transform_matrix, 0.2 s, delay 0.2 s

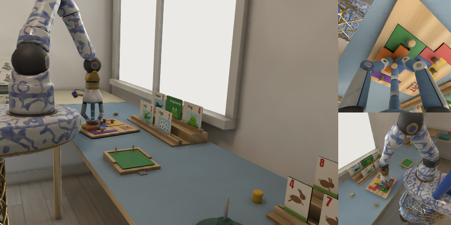R 344 192 783, 1 0 -100, 99 15 1, 9, tips 0 -13 146, 10 6 145, -10 6 145. Base. Camera -148 -1092 1127, 56 80 -21, 82 -57 6
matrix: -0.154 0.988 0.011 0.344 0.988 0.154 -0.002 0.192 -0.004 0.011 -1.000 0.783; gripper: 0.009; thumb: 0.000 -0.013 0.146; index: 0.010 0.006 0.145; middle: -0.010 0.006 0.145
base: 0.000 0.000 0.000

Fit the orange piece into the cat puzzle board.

matrix: -0.170 0.985 -0.001 0.345 0.985 0.170 -0.005 0.193 -0.005 -0.002 -1.000 0.781; gripper: 0.000; thumb: 0.000 -0.003 0.140; index: -0.004 -0.003 0.137; middle: 0.003 -0.002 0.137
